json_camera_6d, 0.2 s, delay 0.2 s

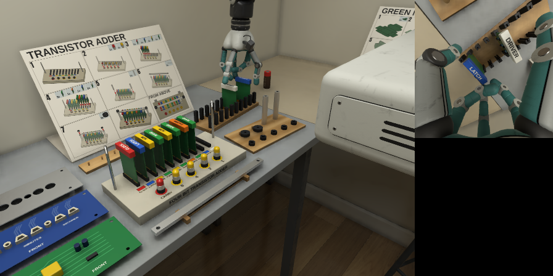R 100 -204 1021, -2 90 44, -75 -30 59, 61, tips 0 -74 147, 111 -36 129, 12 17 147, -12 16 146, 16 5 117. Base. Camera 441, -4 -86 -50
{"arm": {"position": [0.100, -0.204, 1.021], "rotation": [-0.663, 0.322, -0.676, -0.749, -0.304, 0.589], "gripper": 0.061, "thumb": [0.000, -0.074, 0.147], "index": [0.111, -0.036, 0.129], "middle": [0.012, 0.017, 0.147], "ring": [-0.012, 0.016, 0.146], "little": [0.016, 0.005, 0.117]}, "base": [0.000, 0.000, 0.000]}

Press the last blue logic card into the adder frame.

{"arm": {"position": [0.100, -0.203, 1.022], "rotation": [-0.663, 0.322, -0.676, -0.749, -0.305, 0.588], "gripper": 0.041, "thumb": [0.000, -0.047, 0.147], "index": [0.111, -0.036, 0.130], "middle": [0.004, 0.007, 0.145], "ring": [-0.004, 0.005, 0.143], "little": [0.016, 0.005, 0.116]}, "base": [0.000, 0.000, 0.000]}
